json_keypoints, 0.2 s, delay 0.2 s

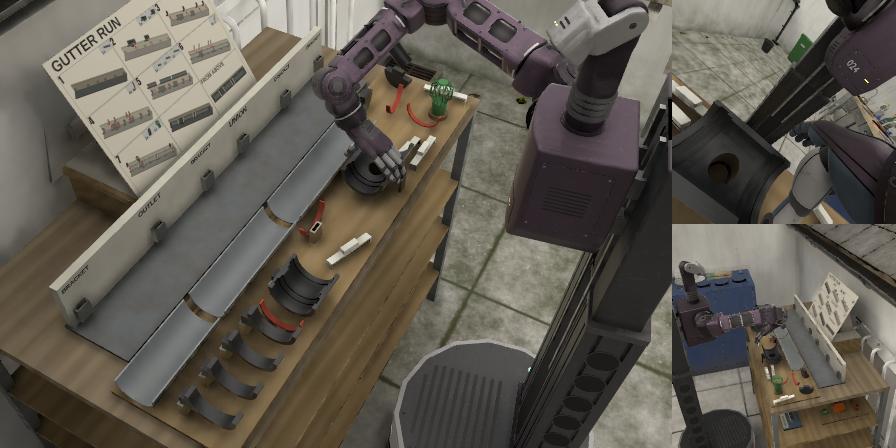R 394 -115 104, 0 0 -100, -98 22 0, 81, tips 12 -23 96, 18 101 97, 3 102 98, -11 102 95, -24 98 78. Base. Camera 184 908 1116, 18 -63 -75, -96 -29 2
{"arm": {"points": [394.5, -114.9, 224.4, 443.5, -125.8, 104.3, 345.3, -103.7, 104.4], "thumb": [12.4, -22.8, 96.3], "index": [17.5, 101.1, 96.7], "middle": [3.3, 102.2, 98.0], "ring": [-10.5, 101.9, 94.6], "little": [-23.5, 97.8, 78.0]}, "base": [0.0, 0.0, 0.000]}

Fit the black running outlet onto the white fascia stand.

{"arm": {"points": [398.6, -164.4, 209.4, 448.6, -174.5, 89.6, 350.3, -153.2, 89.1], "thumb": [12.5, -22.8, 96.3], "index": [18.0, 101.1, 96.6], "middle": [3.3, 102.1, 98.1], "ring": [-10.6, 102.8, 94.8], "little": [-23.3, 98.4, 77.2]}, "base": [-0.2, 0.2, 0.000]}
